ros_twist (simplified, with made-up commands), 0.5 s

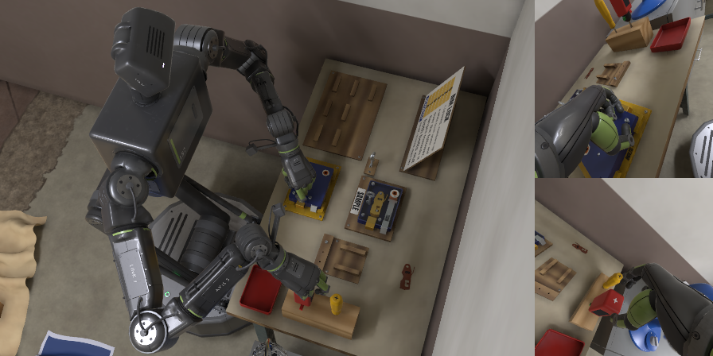R 475 -243 247, -1 0 -100, 100 -3 -1, 59, tips 15 10 124, 23 84 125, 6 84 125, -10 40 66, -22 39 60. L 342 72 38, 0 -11 -99, -75 65 -7, 12, tips 17 -28 106, 18 -66 108, 6 -44 72, -10 -40 64, -22 -39 57. Base. Camera 669 -725 1755, -22 42 -88, 94 33 -7

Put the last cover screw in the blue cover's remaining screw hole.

right_twist: {linear: {x: 0.001, y: 0.000, z: 0.000}, angular: {x: 0.00, y: 0.00, z: 0.00}}
right_gripper: {position: 0.059}
right_thumb: {thumb_x: 0.000, thumb_y: 0.000, thumb_z: 0.000}
right_index: {index_x: 0.000, index_y: 0.000, index_z: 0.000}
right_middle: {middle_x: 0.000, middle_y: 0.000, middle_z: 0.000}
right_ring: {ring_x: 0.000, ring_y: 0.000, ring_z: 0.000}
right_little: {little_x: 0.000, little_y: 0.000, little_z: 0.000}
left_twist: {linear: {x: 0.098, y: -0.081, z: 0.052}, angular: {x: 0.09, y: 0.00, z: 0.01}}
left_gripper: {position: 0.012}
left_thumb: {thumb_x: 0.000, thumb_y: 0.000, thumb_z: 0.000}
left_index: {index_x: 0.000, index_y: 0.000, index_z: 0.000}
left_middle: {middle_x: 0.000, middle_y: 0.000, middle_z: 0.000}
left_ring: {ring_x: 0.000, ring_y: 0.001, ring_z: 0.002}
left_little: {little_x: 0.000, little_y: 0.001, little_z: 0.005}
cmd_vel: {linear: {x: 0.000, y: 0.000}, angular: {z: 0.000}}
